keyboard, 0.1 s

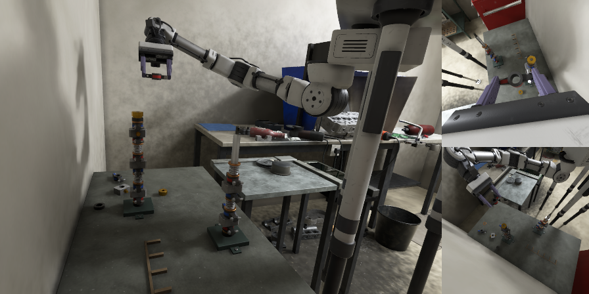R -208 -18 810, 21 71 -67, -95 0 -30, 67. Base. Camera 1167, 2 25 97, 100 -8 0

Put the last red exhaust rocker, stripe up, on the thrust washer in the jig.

> d10 s7 q4 x10
